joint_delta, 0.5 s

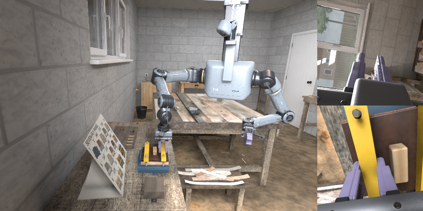R joints 91 35 -114 75 -67 7 -73, 566 -286 87, 0 0 -100, 41 -91 0, 26. L joints -29 35 -54 127 61 8 -86, 326 172 139, 100 0 -1, -1 -1 -100, 20. Torso joints 441. Base. Camera 1501 65 597, -90 -37 -24, -39 92 3

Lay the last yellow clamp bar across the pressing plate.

R496497499494503500498510 B500500500
